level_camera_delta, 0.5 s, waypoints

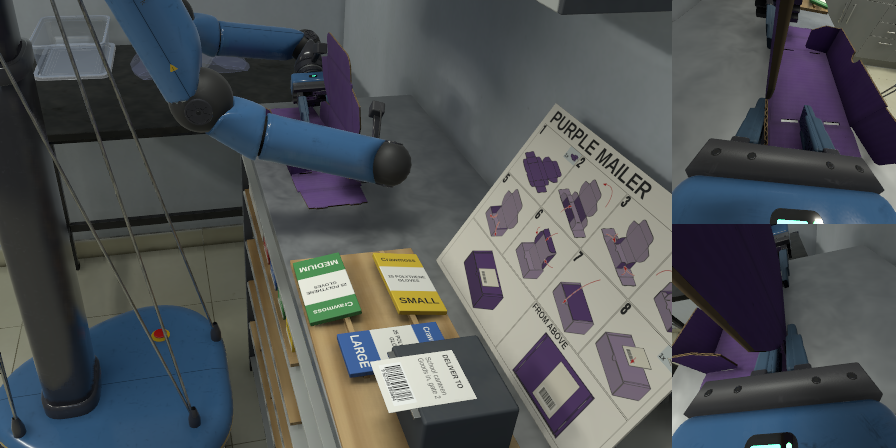R 51 607 1182, -26 37 89, 96 0 28, 13. L -10 616 1339, 19 45 -87, -98 4 -19, 48. Base. Camera 637, 2 55 84, 100 -4 0

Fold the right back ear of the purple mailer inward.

R512494434499485479532 L499510499503500499499 B500500500
